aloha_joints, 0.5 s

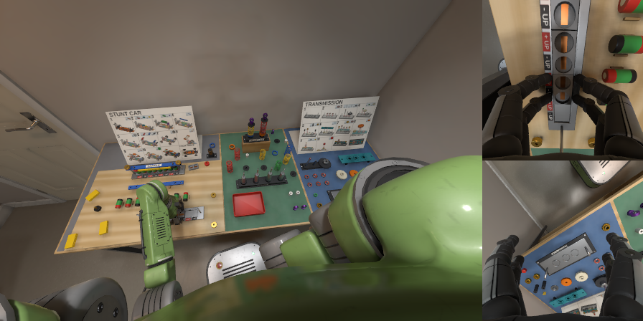R joints 85 -28 82 62 114 155 -18, 111 -566 178, 0 0 -100, 68 73 0, 126, tips 18 -74 147, 18 74 147, -18 74 147, -18 -74 147. L joints 1 -35 53 84 135 127 -57, 374 203 36, 0 0 -100, 98 -19 0, 33, tips 18 25 146, 18 -24 146, -18 -24 146, -18 24 146. Torso joints 783. Base. Camera 98 -22 796, 52 -16 -84, -29 -96 0
[0.022, -0.614, 0.923, 1.460, 2.356, 2.217, -0.997, 0.26, 0.018, 0.025, 0.146, 0.018, -0.024, 0.146, -0.018, -0.024, 0.146, -0.018, 0.024, 0.146, 1.488, -0.490, 1.429, 1.079, 1.985, 2.710, -0.323, 1.00, 0.018, -0.074, 0.147, 0.018, 0.074, 0.147, -0.018, 0.074, 0.147, -0.018, -0.074, 0.147, 0.783, 0.000, 0.000, 0.000]

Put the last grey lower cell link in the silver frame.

[0.003, -0.634, 1.105, 1.423, 2.208, 2.435, -1.116, 0.28, 0.018, 0.025, 0.146, 0.018, -0.026, 0.146, -0.018, -0.025, 0.146, -0.018, 0.025, 0.146, 1.487, -0.489, 1.429, 1.079, 1.985, 2.710, -0.322, 1.00, 0.018, -0.074, 0.147, 0.018, 0.074, 0.147, -0.018, 0.074, 0.147, -0.018, -0.074, 0.147, 0.783, 0.000, 0.000, 0.000]
